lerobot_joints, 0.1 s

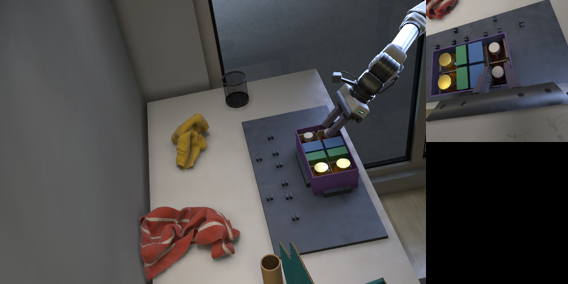R joints 107 92 -88 137 -121 61 57, 645 -243 92, 66 -18 -73, -29 -96 -2, 31. Torso joints 557. Base. Camera 1277 730 1094, -21 -73 -65, -90 41 -16
{"j1.pos": 106.7, "j2.pos": 92.5, "j3.pos": -87.6, "j4.pos": 137.2, "j5.pos": -120.6, "j6.pos": 61.5, "j7.pos": 56.9, "grip.pos": 28, "t1.pos": 557.3, "forward.pos": 0.0, "left.pos": 0.0, "turn_left.pos": 0.0}

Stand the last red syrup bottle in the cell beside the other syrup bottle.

{"j1.pos": 107.1, "j2.pos": 95.2, "j3.pos": -82.4, "j4.pos": 137.0, "j5.pos": -114.6, "j6.pos": 62.8, "j7.pos": 55.7, "grip.pos": 28, "t1.pos": 557.3, "forward.pos": 0.1, "left.pos": 0.0, "turn_left.pos": 0.0}
